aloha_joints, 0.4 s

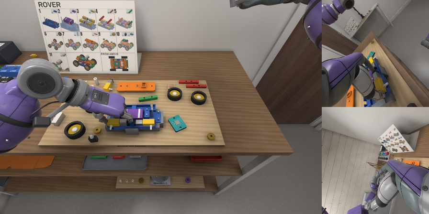R joints 107 37 -49 51 149 -98 42, 541 -152 1193, -72 66 20, 58 73 -35, 52, tips 15 1 124, 15 92 125, 7 44 75, -10 41 66. L joints 61 49 -30 120 79 -77 -45, 443 134 871, 22 0 -98, -2 100 -1, 39, tips 15 -9 125, 15 -83 125, 6 -44 63, -10 -43 56. Torso joints 379. Base. Head 0 50. Camera 179 0 1254, 64 0 -77, 0 -100 0
[1.057, 0.852, -0.530, 2.100, 1.376, -1.340, -0.790, 0.41, 0.015, -0.009, 0.125, 0.015, -0.083, 0.125, 0.006, -0.044, 0.063, -0.010, -0.043, 0.056, 1.875, 0.644, -0.848, 0.895, 2.600, -1.714, 0.730, 0.54, 0.015, 0.001, 0.124, 0.015, 0.092, 0.125, 0.007, 0.044, 0.075, -0.010, 0.041, 0.066, 0.379, 0.000, 0.000, 0.000, 0.001, 0.874]

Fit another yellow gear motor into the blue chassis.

[1.067, 0.837, -0.547, 2.080, 1.369, -1.352, -0.788, 0.25, 0.017, -0.036, 0.120, 0.018, -0.056, 0.120, 0.006, -0.045, 0.063, -0.010, -0.042, 0.056, 1.875, 0.643, -0.848, 0.893, 2.600, -1.715, 0.729, 0.53, 0.015, 0.001, 0.124, 0.015, 0.092, 0.125, 0.007, 0.044, 0.074, -0.010, 0.041, 0.065, 0.379, 0.000, 0.000, 0.000, 0.001, 0.873]
